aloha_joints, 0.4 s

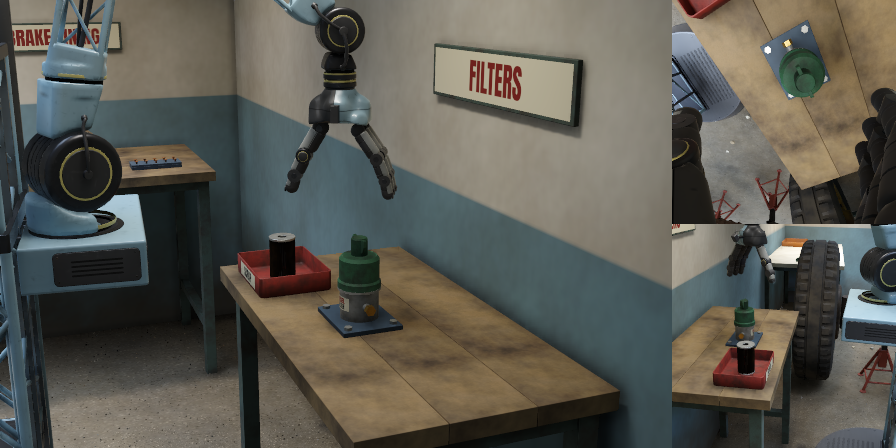R joints -23 7 -27 124 4 49 18, 536 -20 276, 1 0 -100, 91 -42 1, 152, tips 0 -93 176, 30 90 178, 0 90 178, -30 91 178. Torso joints 487. Camera 138 -1504 616, 24 93 -26, 97 -25 0
[-0.397, 0.117, -0.468, 2.171, 0.069, 0.861, 0.317, 1.00, 0.000, -0.093, 0.176, 0.030, 0.090, 0.178, 0.000, 0.090, 0.178, -0.030, 0.091, 0.178, 0.487]

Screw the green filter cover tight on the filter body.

done
